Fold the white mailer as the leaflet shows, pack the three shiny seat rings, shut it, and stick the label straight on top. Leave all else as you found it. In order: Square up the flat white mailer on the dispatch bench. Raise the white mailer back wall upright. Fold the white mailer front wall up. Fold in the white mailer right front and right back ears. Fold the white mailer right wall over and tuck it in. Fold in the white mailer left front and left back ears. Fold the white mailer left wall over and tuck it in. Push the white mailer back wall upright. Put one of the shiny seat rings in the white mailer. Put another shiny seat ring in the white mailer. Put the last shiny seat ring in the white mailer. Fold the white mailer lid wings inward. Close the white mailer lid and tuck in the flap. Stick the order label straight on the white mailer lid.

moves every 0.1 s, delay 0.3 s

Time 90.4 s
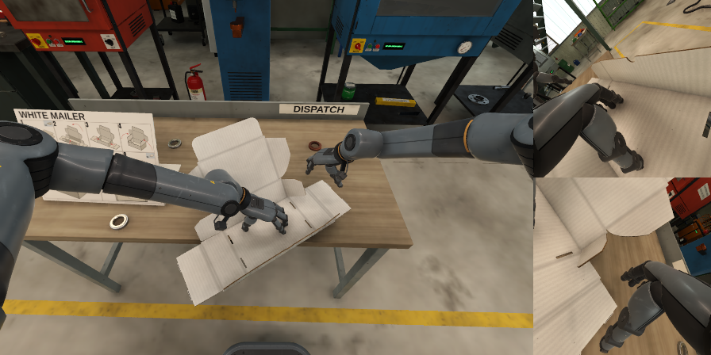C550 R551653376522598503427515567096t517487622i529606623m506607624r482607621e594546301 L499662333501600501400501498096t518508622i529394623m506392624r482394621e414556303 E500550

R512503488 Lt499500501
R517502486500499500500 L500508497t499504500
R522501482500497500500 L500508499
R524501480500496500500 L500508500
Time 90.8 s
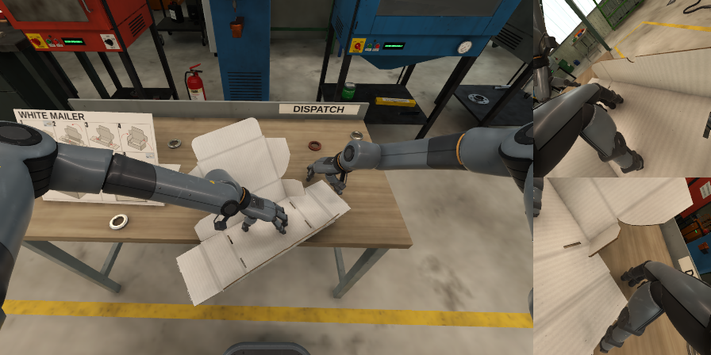C550 R552659373522598504427514567096t517487622i529606623m506607624r482607621e594552301 L498662333501600501400501498096t518508622i529394623m506393625r482394621e414556303 E500550

R525501477500496500500 L501508501t500502500
R524502476499496500500 L502508502m500501501
R523502474499496500500 L501509504
R521502473499496500500 L501509505m500498500
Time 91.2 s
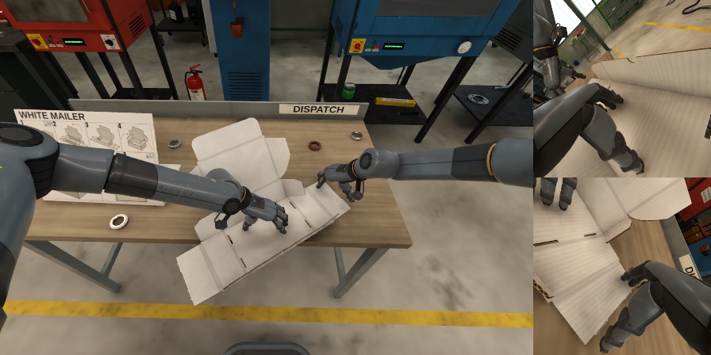C550 R561659365522597505424514564096t517487622i529606623m506607624r482607621e603551295 L499661333501600500400501499096t517512622i529394623m506394625r482394621e414557303 E500550

R519502474500496500500 L501509505m500497500
R517502474499496500500 L501508505
R514502477499497500500 L501508504m500497501
R510502480499497500500 L500508504m500497501
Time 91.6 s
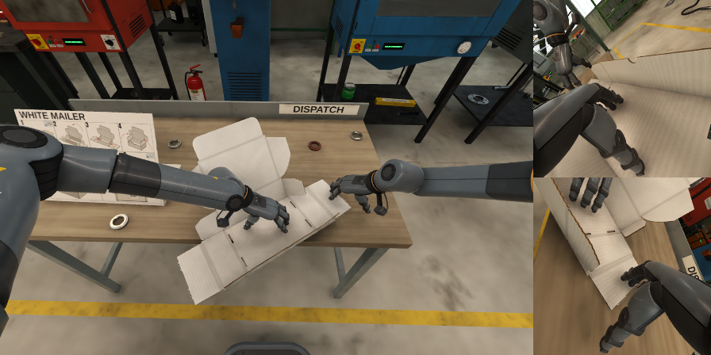C550 R571659354521597506420514559096t517487622i529606623m506607624r482607621e612550285 L500662334501600500400501500096t517513622i529394623m506396625r482394621e415558304 E500550

R506501487 L499508503
R504502492 L499508502
R502502497
R501500500
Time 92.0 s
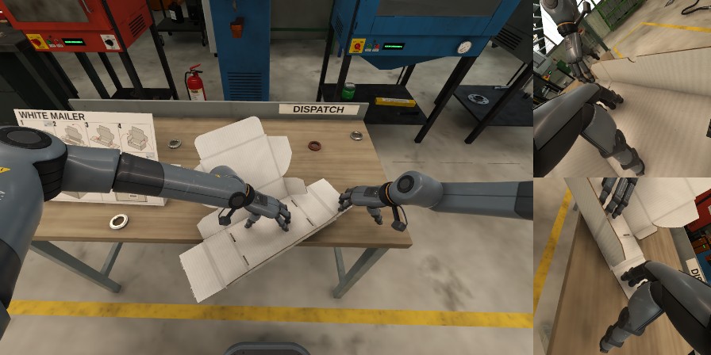C550 R576659344521597507418514555096t517487622i529606623m506607624r482607621e619549276 L501662336501600500400501500096t517513622i529394623m506393624r482394621e416559304 E500550

R501490504 L499509501
R501481507 L499510501
R501486506500500500500 L499510501m500500502
L499510500
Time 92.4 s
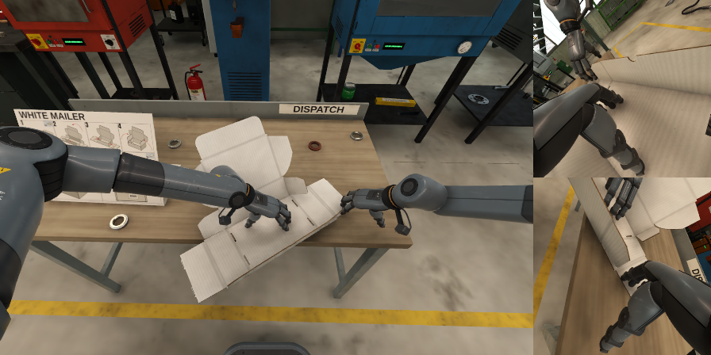C550 R576658342521598507418514555096t517487622i529606623m506607624r482607621e620548274 L501662336501600500400501500096t517513622i529394623m506392624r482394621e416559304 E500550

Lm500501502
hold
hold
R501501502 Lm500501501
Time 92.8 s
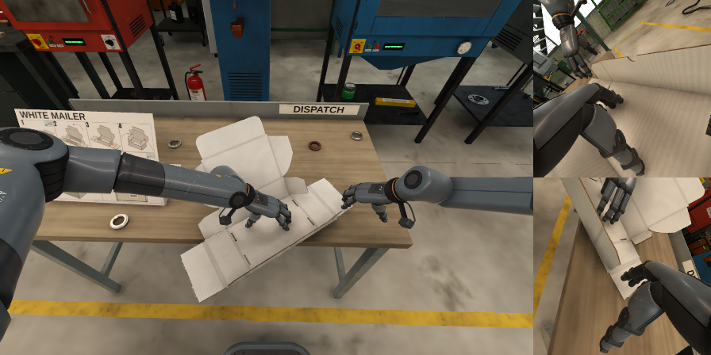C550 R577653343521597507418514555096t517487622i529606623m506607624r482607621e620544274 L501662336501600500400501500096t517513622i529394623m506392624r482394621e416559304 E500550

hold
R501501503 Lt500499500
Lm500502502
hold
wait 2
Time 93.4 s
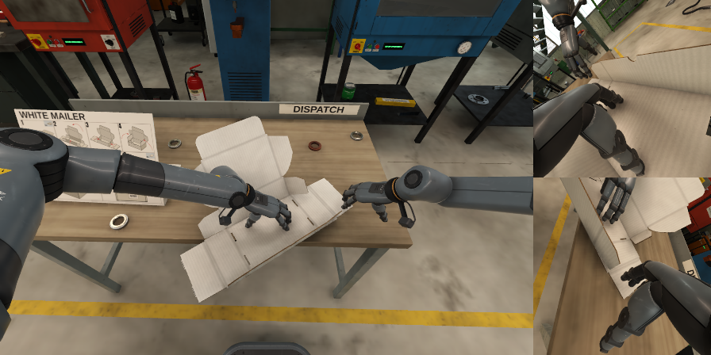C550 R577653344521597507418514555096t517487622i529606623m506607624r482607621e620544274 L501662336502600500400502500096t517513622i529394623m506392624r482394621e416559304 E500550

Lm500502502
hold
R500502502 Lm500502502
Lt501499500
hold
hold
Lt500499500
Lt500498501
Lt500497501m500503501
Lt500497501
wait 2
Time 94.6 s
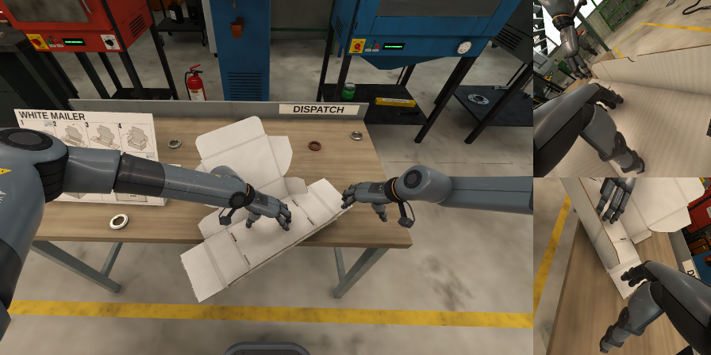C550 R577653344521597507418514555096t517487622i529606623m506607624r482607621e620545274 L501662336502600500400502500096t518511622i529394623m506392625r482394621e416559304 E500550

hold
R500501502 Lt500498500m500503502
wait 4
Lm500504503
hold
R501501501
hold
hold
R501502502
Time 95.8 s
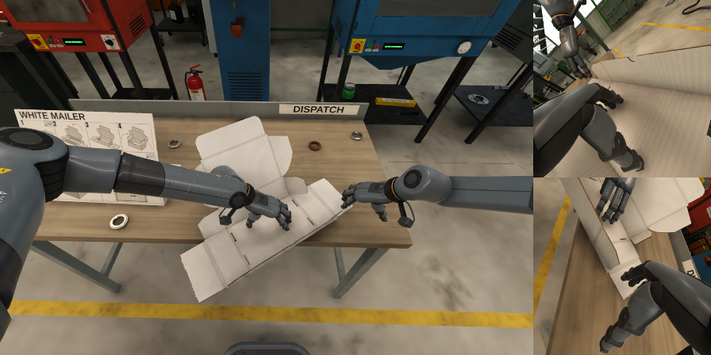C550 R576653344521597507418514555096t517487622i529606623m506607624r482607621e620544274 L501662336502600501400502500096t518509622i529394623m506393625r482394621e416559304 E500550

hold
Lm500503501
hold
hold
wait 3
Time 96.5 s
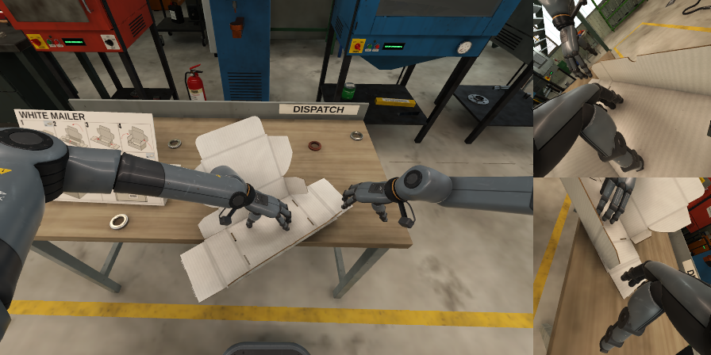C550 R577653344521597507418514555096t517487622i529606623m506607624r482607621e620544274 L501662336502600500400502500096t518509622i529394623m506393624r482394621e416559304 E500550

R500501502
hold
Lt499499500
hold
hold
hold
hold
Lt500499500m500504502
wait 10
Lm500504503
hold
hold
Lt500503500
Lt500504500
hold
Lt500502500
Lm500503501
hold
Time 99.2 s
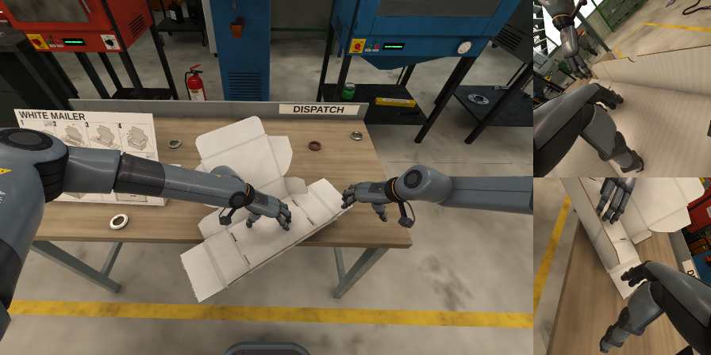C550 R577653344521597507418514555096t517487622i529606623m506607624r482607621e620544274 L501662336502600501400502500096t517512622i529394623m506393625r482394621e416559304 E500550

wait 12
R497501507497496501500 L497503500
R493500512495492503500 L496496501498498504500
R491499514494491504500 L492495502498494502500e499485502
R489498509494491503500 L485496503499489499500m500502500e493483499
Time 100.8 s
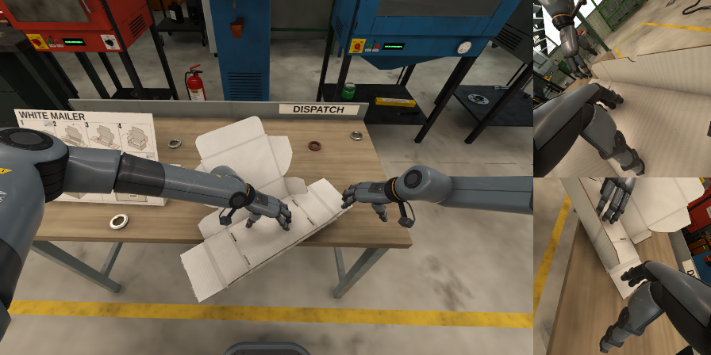C550 R576653344521598507417514554096t517487622i529606623m506607624r482607621e620545275 L501662336501600500400501500096t517513622i529394623m506393625r482394621e416559304 E500550

R475498497496490502500 L482498503500486498500m500498499e488490495
R461499484499488501500 L482500504500487499500e482501490
R455504477500486500500 L488501502500492500500e487506492
R459508477501485500500 Lm500499499
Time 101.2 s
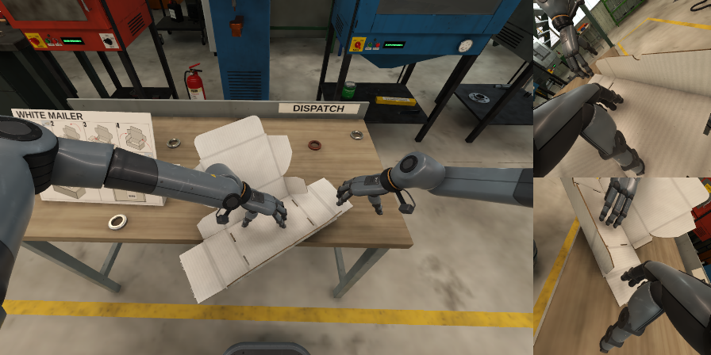C550 R572652347516599501411514543096t517487622i529606623m506607624r482607621e617548277 L497660336501600499400501491096t517513622i529394623m506396626r482394621e414554302 E500550

R474510478500490500500
R489510479
R497505487
R500502494 L500500500
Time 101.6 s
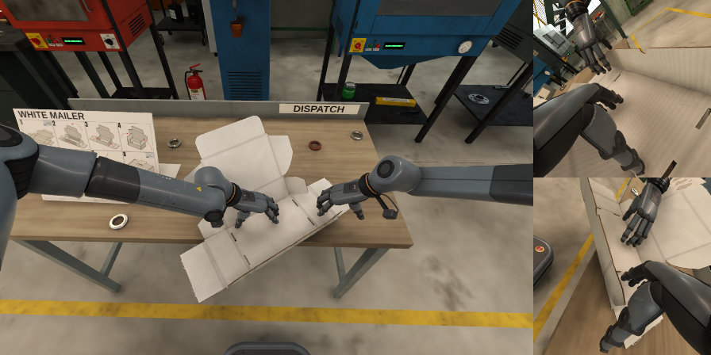C550 R554655338515599504404514522096t517487622i529606623m506607624r482607621e615549282 L493660337502600499402502478096t517513622i529394623m506394625r482394621e409555300 E500550

R501500494 L498502503500503500500e509494506
R501500490 L498502506500506500500e511491507
R501500485 L501500506500509500500e506504503
R498500482500501500500 L503500504500512501500
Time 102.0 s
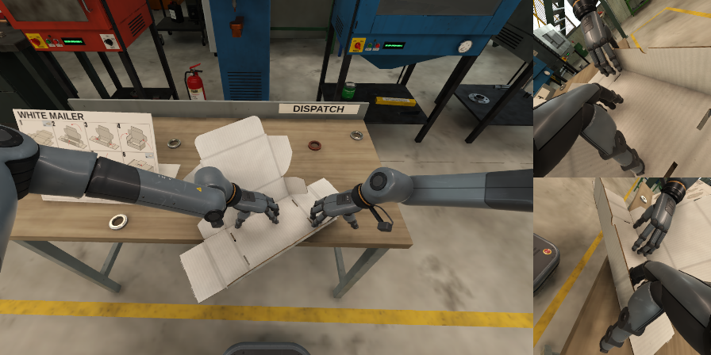C550 R553657334515599504403514521096t517487622i529606623m506607624r482607621e614549282 L493660338502600499402501478096t517513622i529394623m506393624r482394621e409555300 E500550

R496500480 L502500503500515500500
R494500479 L501500504500516500500
R493500479i500499500 L502500504500516500500
R494500480500501500500 L504501504500516500500t499500500
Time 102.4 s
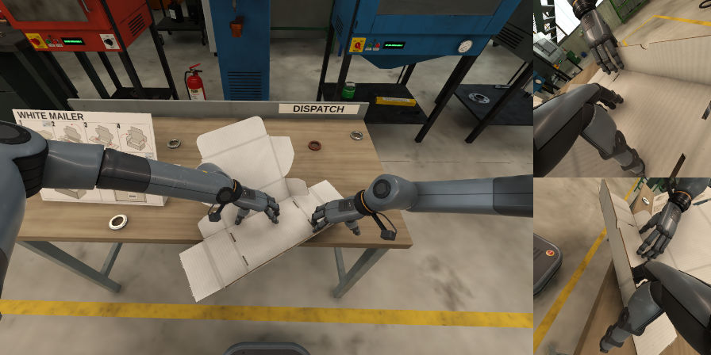C550 R552657328515599503403514522096t517487622i529607623m506607624r482607621e616548279 L493661339501600499400501491096t517513622i529394623m506393624r482394621e411556301 E500550

R494501480 L505501503500516500500
R492501480 L506501502500516499500t498500500
R491500482i500498501 L506500502500514499500
R492500485i500498501 L504501502500512500500
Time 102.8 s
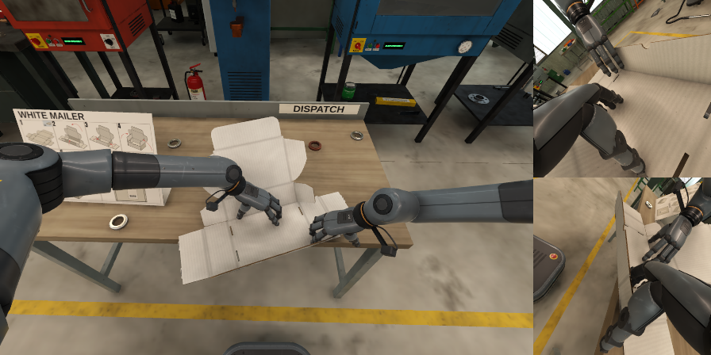C550 R550656319515599504404514523096t517487622i529607623m506607624r482607621e617545278 L494660341501600498401502515096t518513622i529394623m506393624r482394621e414564301 E500550

R494500489500500500500 L503500502500510500500t498499500
R496500492 L502501501500507500500t498499500e509500504
Ri500498500
R499501498499500500500 L501501500t497499500
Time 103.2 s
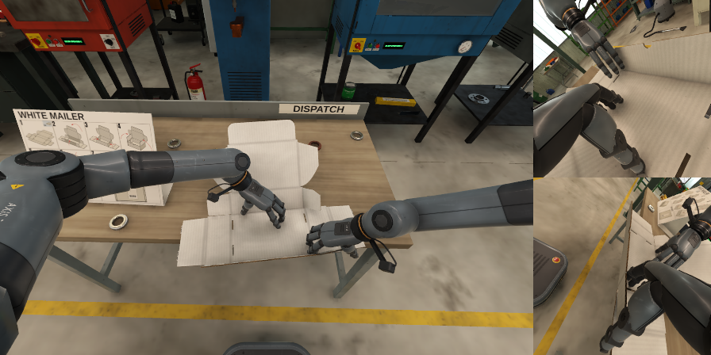C550 R547656312515599504404514524096t517487622i529607623m506607624r482607621e615541280 L497660342502600498406502535096t518513622i529394623m506393624r482394621e419569302 E500550

hold
R500500500i500498501
Ri500496501 Lt499500500
Ri499495502
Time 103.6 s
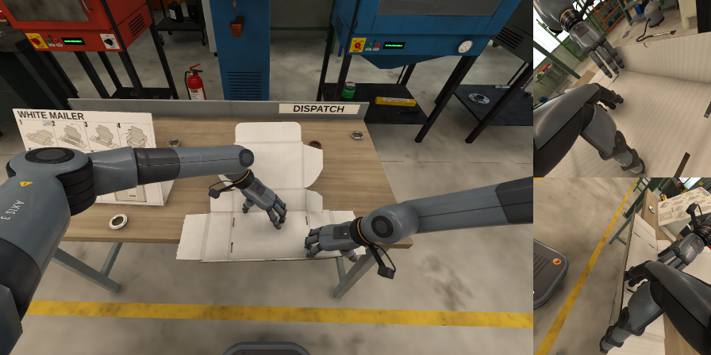C550 R546656309515599503404514524096t517487622i529605623m506607624r482607621e614540281 L497660342501600498409502541096t516513622i529394623m506393624r482394621e421568303 E500550

Ri499494502
Ri499495501
R500500499i499494501
R499500498i499495501 L499500500t500500499
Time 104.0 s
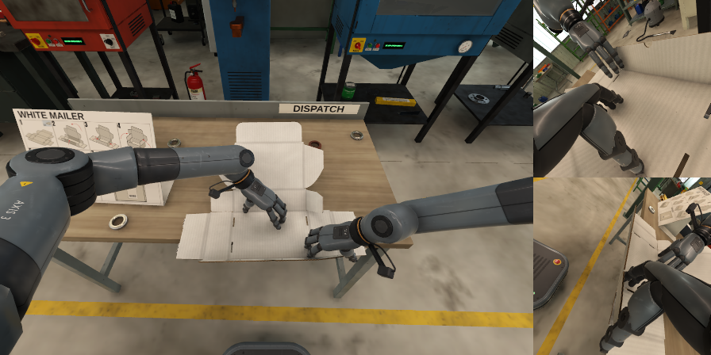C550 R546656310515599503404514524096t517487622i529603624m506607624r482607621e615540281 L497660342501600498409502541096t516513622i529394623m506393624r482394621e421568303 E500550

hold
Lt500500499
Ri500497501 Lt500498500
Lt500497501
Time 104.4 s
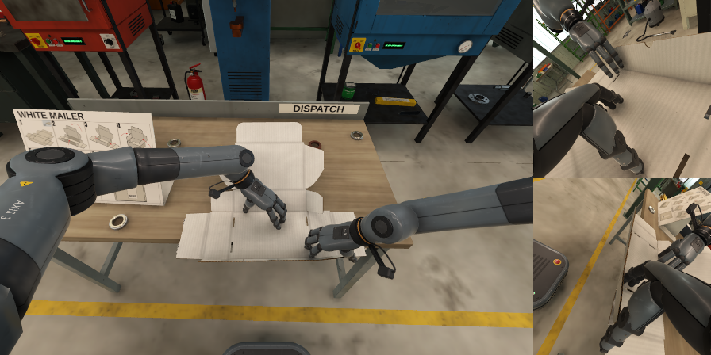C550 R546656309515599503404514524096t517487622i528598625m506607624r482607621e614540281 L497660342501600498409502541096t516512622i529394623m506393624r482394621e421568303 E500550

Lt501496502
Ri500499500 Lt501496502
Lt501496501
Ri500501500
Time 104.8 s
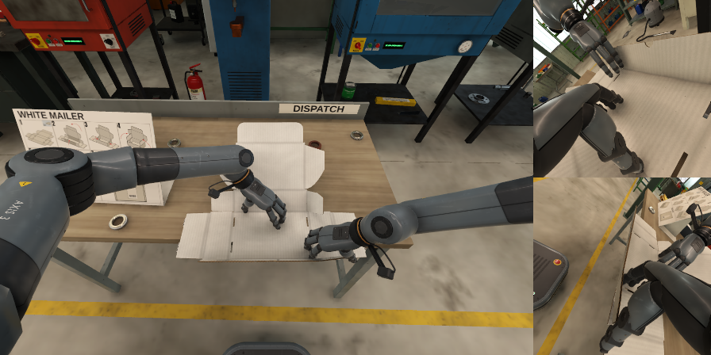C550 R545656309515599503404514524096t517487622i528596626m506607624r482607621e614540281 L497660342501600498409502541096t516511621i529394623m506393624r482394621e421568303 E500550

L500500500t500502500
Ri500501500 Lt499506499
L500500500
Ri500502499 Lt500504499
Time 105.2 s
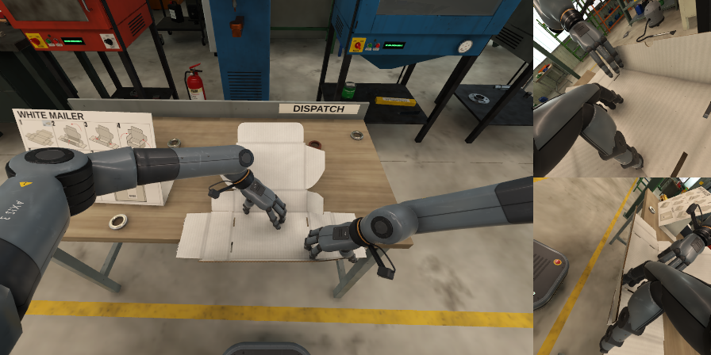C550 R545656309515599503404514524096t517487622i528596626m506607624r482607621e614540281 L497660342501600498409502541096t518506623i529394623m506393624r482394621e421568303 E500550

Lt500503499
R503498504500498500500i501506498 L500500499500498500500
R512494513500493500500i501507498 L499500496500494500500t500501500
R525491517500489500500 L499500494500490500500t500499500
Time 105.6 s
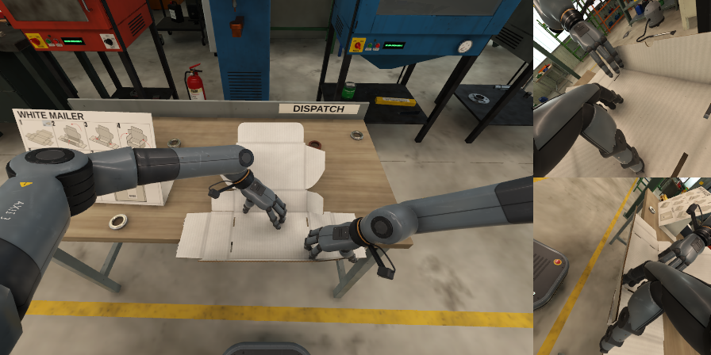C550 R545656309515599503404514524096t517487622i528597626m506607624r482607621e614540281 L497660342501600498409502541096t517512622i529394623m506393624r482394621e421568303 E500550

R540490510500490500500i500504499 L499500492500489500500
R548490501501491501500 L500502493501489501500
R551491498500491503500 L501507494501490503500
R546494495500491504500 L502511495501492504500
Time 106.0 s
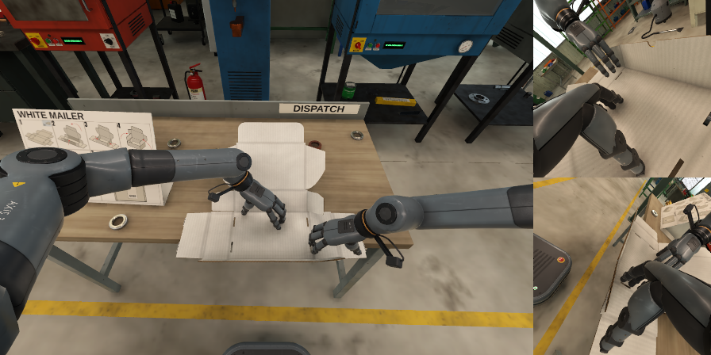C550 R551654313515599504402514515096t517487622i529604624m506607624r482607621e619543274 L497660340501600498406502533096t517514622i529394623m506393624r482394621e418567302 E500550

R539499492500495503500 L500515497
R528503492 L499517499500499504500m500497501
R514503497 L499517500m500497502
Lm500498503
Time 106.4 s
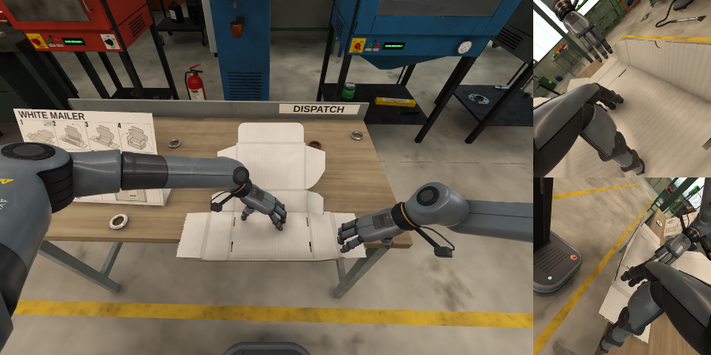C550 R571650314510599506400510502096t517487622i529606623m506607624r482607621e626542260 L497661339500600500402500519096t517513622i529394623m506395623r482394621e416564303 E500550

Lm500496503
R501501503 Lm500497503
Lm500496503
Lm500495503
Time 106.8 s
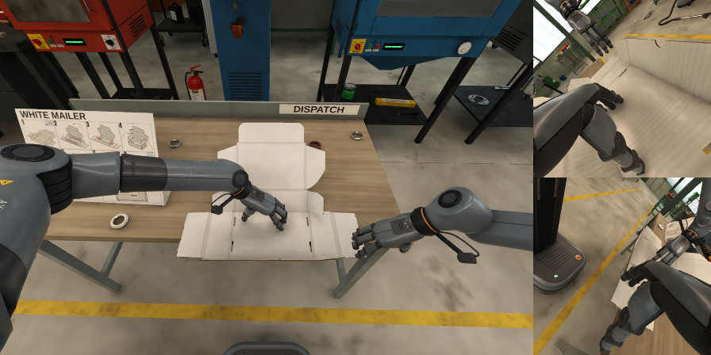C550 R578650311509599506400509501096t517487622i529606623m506607624r482607621e627541256 L498662339501600501402501518096t517513621i529394623m506395622r482394621e416565303 E500550

R502502504 Lm500494503
R502502505 Lm500493503
R502502505
Lm500492502
Lt500499499
